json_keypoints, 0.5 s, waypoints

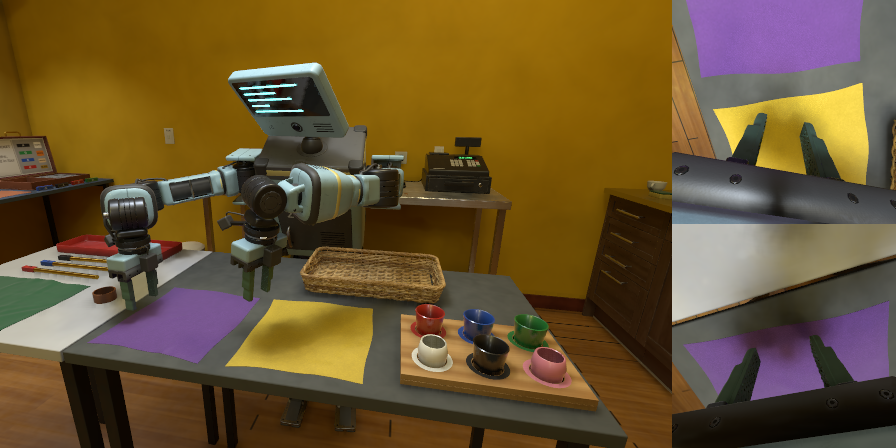R 571 -327 40, -1 -1 -100, -99 10 1, 58. L 610 -25 103, -7 -15 -99, -90 43 0, 40. Base. Camera 1232 221 435, -95 -12 -27, -13 99 1
{"right": {"points": [572.3, -326.5, 160.0, 610.1, -331.3, 39.7, 532.2, -323.1, 40.4]}, "left": {"points": [618.8, -7.3, 221.6, 582.9, -11.8, 103.3, 636.8, -37.6, 103.0]}, "base": [0.0, 0.0, 0.000]}

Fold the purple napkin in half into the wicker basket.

{"right": {"points": [572.4, -326.7, 143.7, 601.0, -330.6, 23.4, 541.4, -324.4, 23.9]}, "left": {"points": [597.1, -84.9, 162.1, 564.3, -106.0, 44.7, 623.5, -113.6, 44.7]}}
